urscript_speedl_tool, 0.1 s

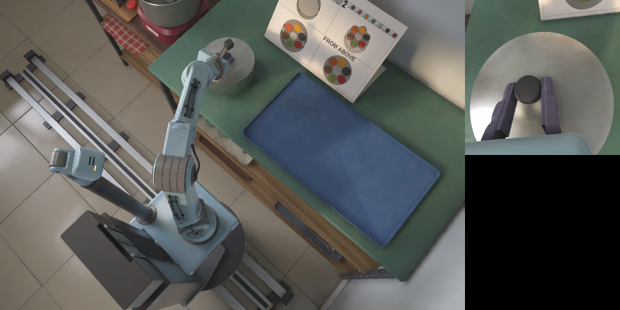R -72 1058 713, 47 56 68, 82 0 -57, 31. Base. Camera 1166, -6 94 33, 100 6 0

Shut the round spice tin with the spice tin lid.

speedl(in_tool([-0.028, 0.003, 0.023, 0.00, 0.00, 0.00]), a=5)
rq_move(253)
set_base([0.000, 0.000, 0.00])
